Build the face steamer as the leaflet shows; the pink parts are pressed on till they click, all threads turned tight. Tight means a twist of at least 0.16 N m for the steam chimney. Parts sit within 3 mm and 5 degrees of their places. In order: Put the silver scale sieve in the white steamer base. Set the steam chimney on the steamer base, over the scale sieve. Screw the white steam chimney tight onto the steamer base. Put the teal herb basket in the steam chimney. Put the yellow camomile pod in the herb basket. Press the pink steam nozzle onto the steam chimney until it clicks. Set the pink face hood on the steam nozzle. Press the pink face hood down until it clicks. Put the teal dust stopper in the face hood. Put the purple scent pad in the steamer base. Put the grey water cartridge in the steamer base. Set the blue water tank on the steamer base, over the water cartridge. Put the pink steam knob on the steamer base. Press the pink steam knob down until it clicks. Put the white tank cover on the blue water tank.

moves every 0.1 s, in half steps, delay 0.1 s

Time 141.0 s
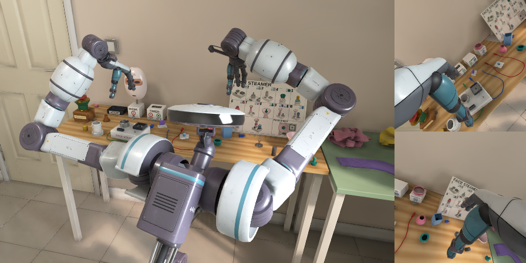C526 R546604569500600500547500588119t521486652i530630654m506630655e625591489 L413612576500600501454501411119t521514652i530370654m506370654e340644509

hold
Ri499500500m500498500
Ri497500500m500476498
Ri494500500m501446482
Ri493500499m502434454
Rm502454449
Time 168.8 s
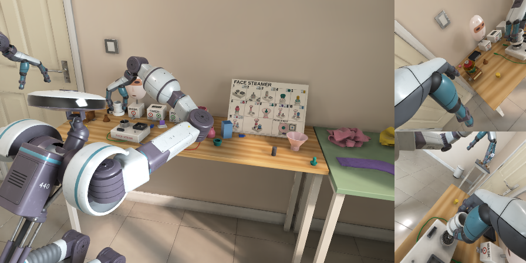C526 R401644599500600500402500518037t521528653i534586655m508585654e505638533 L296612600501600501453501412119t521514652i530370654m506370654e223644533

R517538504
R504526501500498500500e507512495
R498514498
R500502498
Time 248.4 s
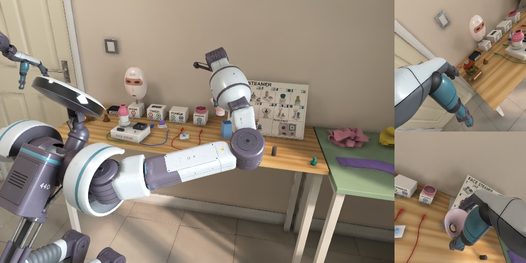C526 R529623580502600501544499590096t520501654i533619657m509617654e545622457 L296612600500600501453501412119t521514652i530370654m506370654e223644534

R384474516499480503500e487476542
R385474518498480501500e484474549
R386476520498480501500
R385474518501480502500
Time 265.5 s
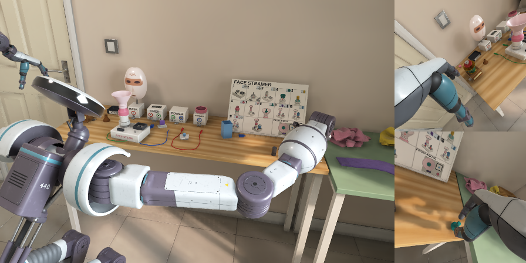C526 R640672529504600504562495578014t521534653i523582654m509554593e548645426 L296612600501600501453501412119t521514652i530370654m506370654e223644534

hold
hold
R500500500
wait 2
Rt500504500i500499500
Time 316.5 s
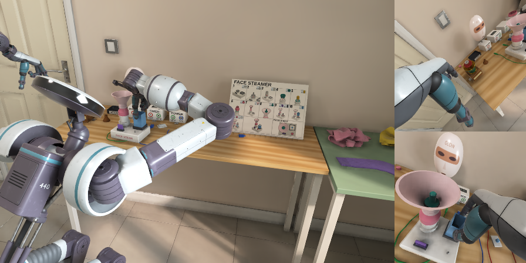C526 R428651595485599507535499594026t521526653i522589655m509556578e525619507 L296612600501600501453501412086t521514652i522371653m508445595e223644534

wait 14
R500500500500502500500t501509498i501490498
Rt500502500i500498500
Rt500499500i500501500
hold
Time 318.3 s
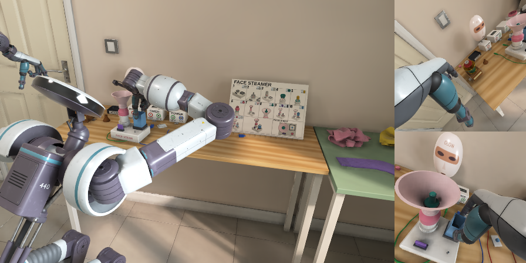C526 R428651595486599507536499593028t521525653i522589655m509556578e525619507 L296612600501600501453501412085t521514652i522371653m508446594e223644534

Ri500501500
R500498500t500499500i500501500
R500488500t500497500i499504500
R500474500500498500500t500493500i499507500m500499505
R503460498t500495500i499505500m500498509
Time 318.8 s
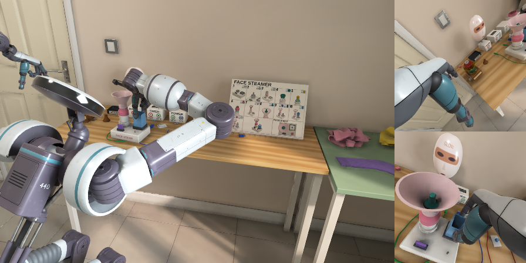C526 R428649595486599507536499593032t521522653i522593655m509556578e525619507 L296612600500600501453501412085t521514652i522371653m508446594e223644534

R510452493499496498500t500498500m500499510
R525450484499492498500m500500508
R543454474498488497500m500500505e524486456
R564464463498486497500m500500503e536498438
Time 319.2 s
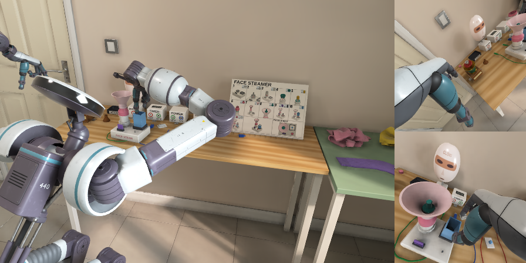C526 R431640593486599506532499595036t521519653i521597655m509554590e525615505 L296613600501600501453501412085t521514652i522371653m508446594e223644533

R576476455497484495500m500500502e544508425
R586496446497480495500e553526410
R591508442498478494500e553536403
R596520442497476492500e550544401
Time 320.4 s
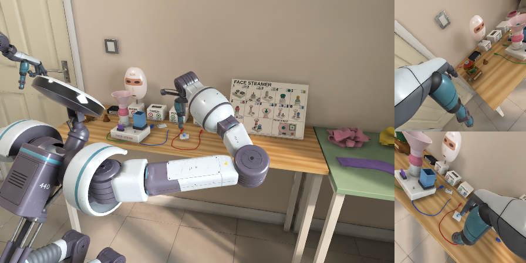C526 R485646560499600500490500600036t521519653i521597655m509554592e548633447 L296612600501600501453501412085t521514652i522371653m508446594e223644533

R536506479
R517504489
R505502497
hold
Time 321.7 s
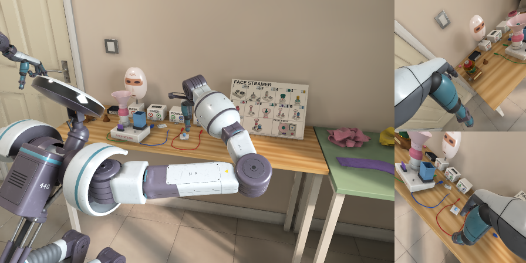C526 R491647556500600499489500599036t521519653i521597655m509554592e548636439 L296612600501600501453501412085t521514652i522371653m508446594e223644534

L501500504502502499500
L501500504502502499500
L501500504e502506506
L502500503499504498500e504506509
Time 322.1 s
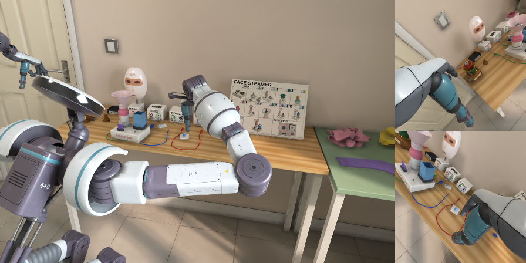C526 R491647556500600499489500599036t521519653i521597655m509554592e548636439 L296612601501600501452502412085t521514652i522371653m508446594e223644534

L503500505501504497500e504506509
L503500505502504499500e503506508
L503500505502504499500
L504500507502506499500
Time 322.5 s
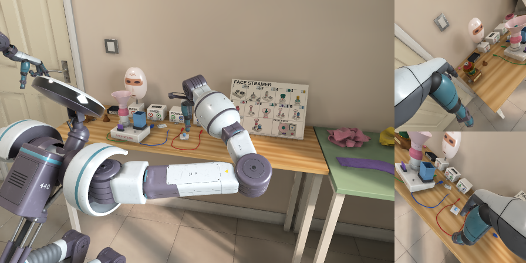C526 R491647556500600499489500599036t521519653i521597655m509554592e548636439 L297612602502600502450503414085t521514652i522371653m508446594e224645535

L503500508502506499500
L504498509502506499500e504506514
L504498509502504499500e505508516
L505498508502506499500e505504511
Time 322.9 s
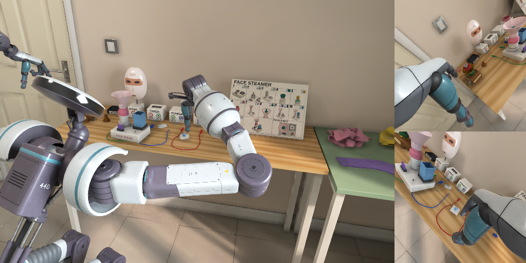C526 R491647556500600499489500599036t521519653i521597655m509554592e548636439 L297612603503600503446504416085t521514652i522371653m508446594e224646536

L505498508502506499500e503502508
L505498508502506499500e503504512
L507496510503506498500e505504511
L508496512503508498500e503502512
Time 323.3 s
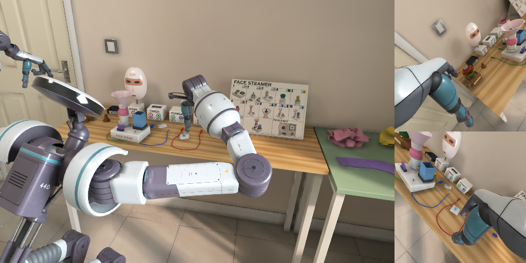C526 R491647556500600499489500599036t521519653i521597655m509554592e548636439 L298612605504600504443505418085t521514652i522371653m508446594e225647539

L508498512502508499500e505502511
L508496512502508499500e504500514
L508496512504508499500e503500512
L508492512504508499500e504500514
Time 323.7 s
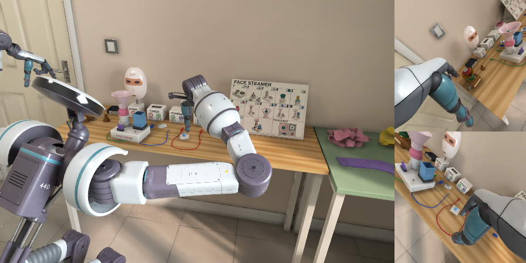C526 R491647556500600499489501599036t521519653i521597655m509554592e548636439 L300611608505600505439507421085t521514652i522371653m508446594e226647541

L508492512504508499500e503502512
L508494512504508499500e503500512
L509492513504508499500e503500512
L509492513504508499500e506498513
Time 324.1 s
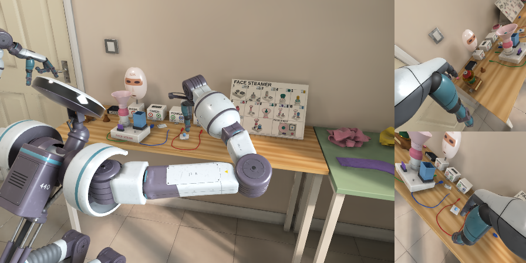C526 R491647556500600499489501599036t521519653i521597655m509554592e548636439 L302610610506600508434510425085t521514652i522371653m508446594e228647544

Re498494497 L509492513504508499500e506498513
Re498492494 L508492512504508499500e505500511
L506490513504508499500e504496509
Re499500498 L503492512504506499500e504498509
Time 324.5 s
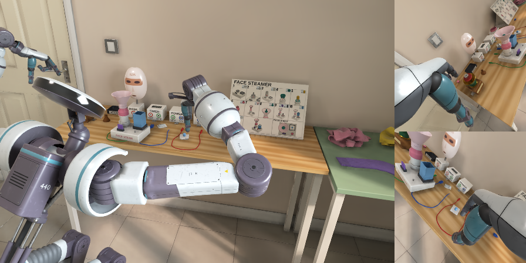C526 R491647556500600500489500599036t521519653i521597655m509554592e548635438 L303608613506599511430512429085t521514652i522371653m508446594e229646546

L504494514503506498500
L502496513503504498500
L500496514503504501500
L497498514
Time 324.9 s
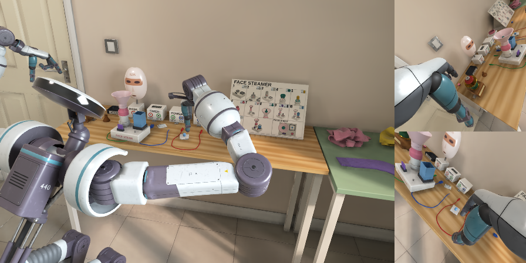C526 R491647556500600499489501599036t521519653i521597655m509554592e548635438 L304606616508599513427515433085t521514652i522371653m508446594e230646548

L497498514502502499500
L495500515502502499500
L493500514502502499500
L493502514
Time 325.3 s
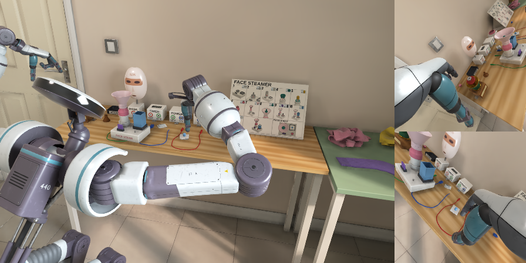C526 R491647556500600499489500599036t521519653i521597655m509554592e548635438 L304606619508599514426515434085t521514652i522371653m508446594e230645548

L493502514
L494502516502500499500
L495500515
L495502515502502499500
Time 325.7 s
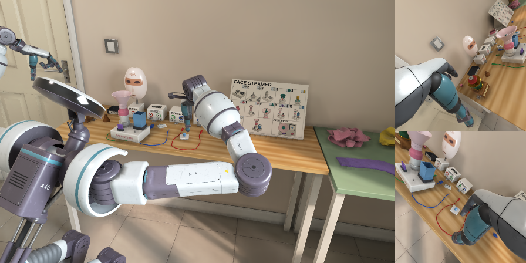C526 R491647556500600499489500599036t521519653i521597655m509554592e548635438 L302606622509599514426516435085t521514652i522371653m508446594e230645548

L495502515
L495502518
L495500518
L497502517502502499500
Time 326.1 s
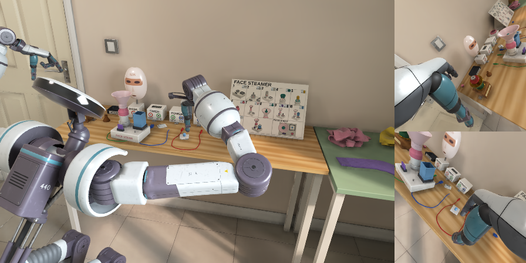C526 R491647556500600499489500599036t521519653i521597655m509554592e548635438 L301607625509598515425517435085t521514652i522371653m508446594e230645549

L495502515
L495502515
L495500515
L497500517501502502500
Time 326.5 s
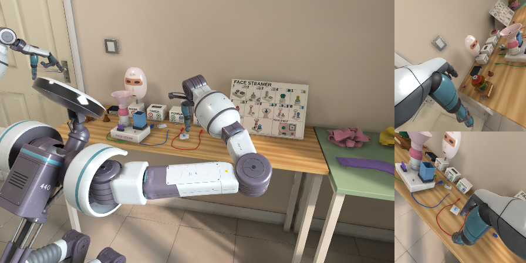C526 R491647556500600499489500599036t521519653i521597655m509554592e548635438 L300607628510598515425518436085t521514652i522371653m508446594e230645549

L497500517
L498500516
L498500516503500501500e499496503
L497500517e499496503
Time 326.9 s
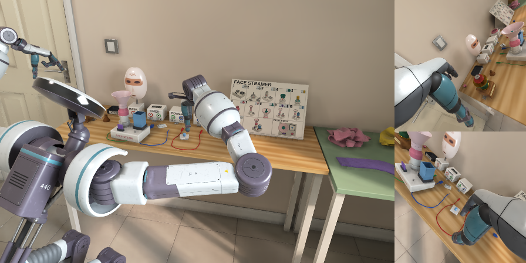C526 R491647556500600499489500599036t521519653i521597655m509554592e548635438 L300607631509598516424517437085t521514652i522371653m508446594e231643550

L497500517e501496504
L495502515e502496506
L498502516501502502500e501496504
L498502516e501494504
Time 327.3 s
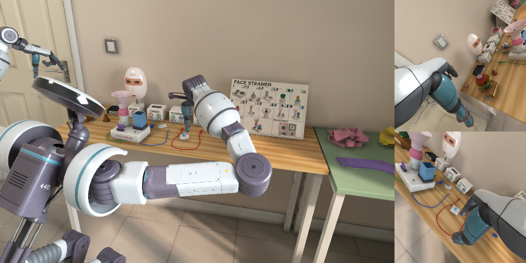C526 R491647556500600499489501599036t521519653i521597655m509554592e548635438 L299607635509598517424518437085t521514652i522371653m508446594e232643551

L500502514500500500500e501494504
L501506516e501494504
L502506518498500501500e537546560
Re502508506 L502506518e504494507
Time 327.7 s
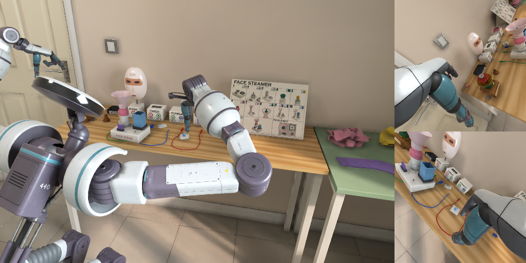C526 R491647556500600499489501599036t521519653i521597655m509554592e548635438 L299608638509598517424517438085t521514652i522371653m508446594e232641552

L502504518498500501500e540546565
L505490516500498500500e542540564
Re501504502 L503510512498498501500e509504513
L506502520498498501500e507490510
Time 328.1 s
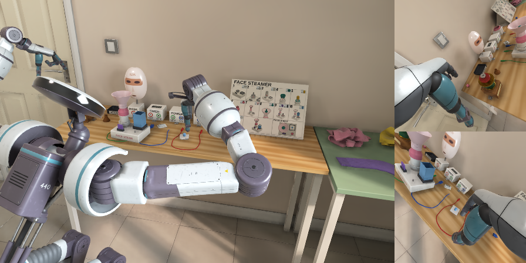C526 R491647556500600499489500599036t521519653i521597655m509554593e548636439 L300608641508598516423516438085t521514652i522371653m508446594e233641554

L510492522498498501500e546540570
Re500500500 L510522527e512502518
L513522534e550558577
L513504530498498501500
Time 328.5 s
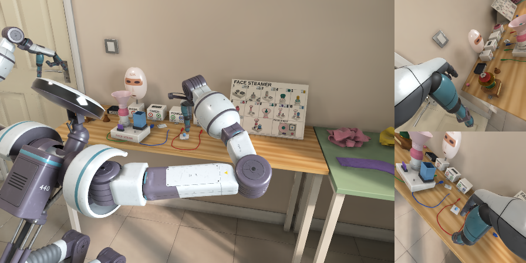C526 R491648555500600499489501599036t521519653i521597655m509554593e548637439 L300609642506599514424514437085t521514652i522371653m508446594e235641556

L509514518498498504500
L510498512499500503500
L510500512498500504500
L508498512
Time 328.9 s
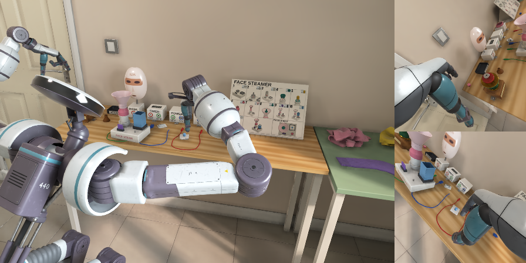C526 R491647556500600499489500599036t521519653i521597655m509554593e548636438 L302610647505599513424512436085t521514652i522371653m508446594e237640560

L508496512499498503500
L507496510501498504500
L508498509
L508496509499500503500
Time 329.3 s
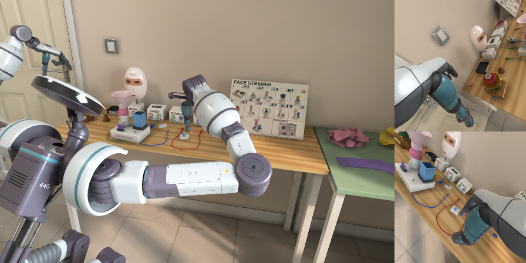C526 R491647556500600499489500599036t521519653i521597655m509554593e548636438 L304609649503599512424510435085t521514652i522371653m508446594e240639563

L507496510499500503500
L505494508499500503500
Re499500498 L505496508501498504500e526518533
L506494506e525514531
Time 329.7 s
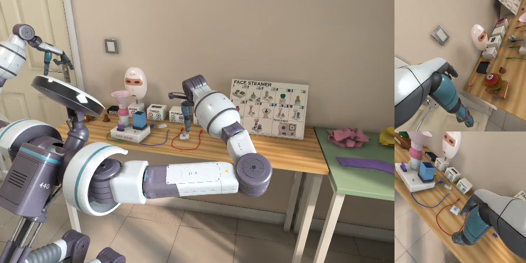C526 R491647556500600499489501599036t521519653i521597655m509554593e548636438 L305609651501599512424509435085t521514652i522371653m508446594e242639567

L507498507499498503500e516502521
L504492507499500503500e507490507
L502494503501500504500e504488507
L503494505e502490503
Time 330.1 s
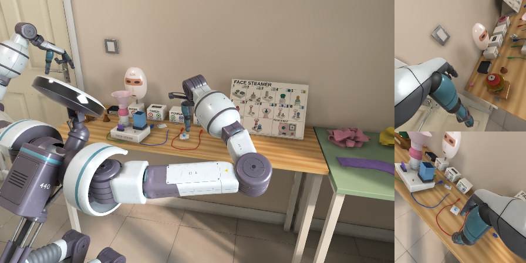C526 R491647556500600499489501599036t521519653i521597655m509554593e548635438 L306608653499599512425507435085t521514652i522371653m508446593e246640571

L503496505499498503500e502492503
L503496505499498503500e503492505
L502496503e502492503
L502494503501500502500e502492503
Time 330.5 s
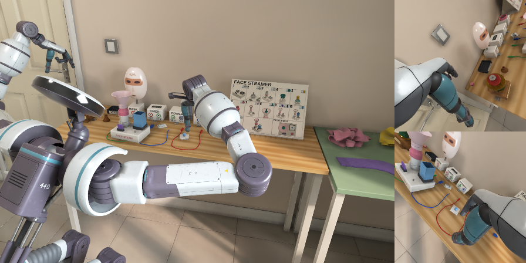C526 R491647556500600499489501599036t521519653i521597655m509554593e548635438 L307607654496599512425505434085t521514652i522371653m508446594e247638572

L502494503501500502500e504492502
Re501504504 L502496503499498503500e506492501
L502496503499498503500e503492501
L502496503
